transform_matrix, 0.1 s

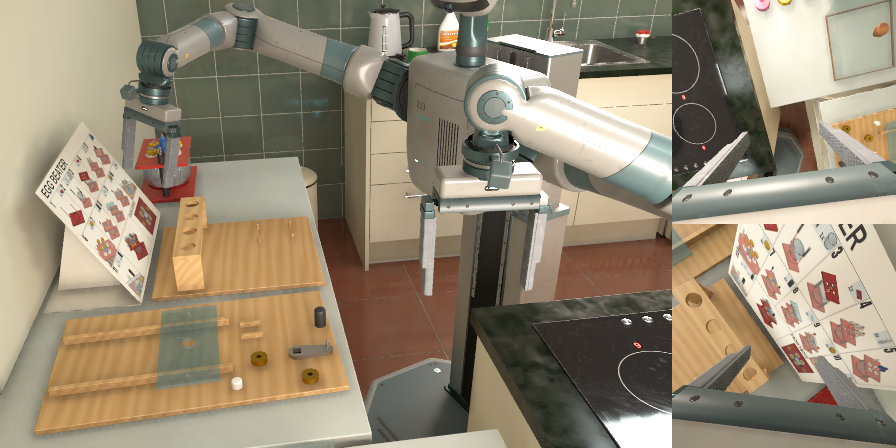R 671 -357 183, 22 -3 -98, 45 -88 13, 121. L 414 473 264, 0 0 -100, 91 -42 0, 128. Base. Camera 944 1047 743, -42 -78 -46, -88 48 -1
right matrix: 0.864 0.454 0.216 0.671 0.472 -0.881 -0.034 -0.357 0.175 0.131 -0.976 0.183; gripper: 0.121
left matrix: 0.419 0.908 -0.002 0.414 0.908 -0.419 0.003 0.473 0.001 -0.003 -1.000 0.264; gripper: 0.128
base: 0.000 0.000 0.000

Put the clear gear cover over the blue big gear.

right matrix: 0.865 0.454 0.216 0.670 0.472 -0.881 -0.038 -0.355 0.173 0.135 -0.976 0.184
left matrix: 0.419 0.908 -0.001 0.413 0.908 -0.419 0.000 0.476 -0.001 -0.001 -1.000 0.263
base: -0.002 0.009 0.088
